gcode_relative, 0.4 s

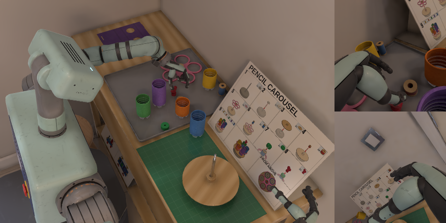R 495 -402 367, 24 97 -7, 90 -25 -37, 81, tips 13 -10 103, 18 89 104, 3 90 105. L 576 273 63, -13 -46 -88, -96 27 0, 30, tips 13 -10 104, 13 -68 106, 5 -37 62. Base. Camera 49 -641 1116, 30 58 -75, 89 -45 1

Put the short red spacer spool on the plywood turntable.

T2 G91 G1 X-2.3 Y-4.9 Z-7.2 A0.0 B0.0 C0.5 S30.4
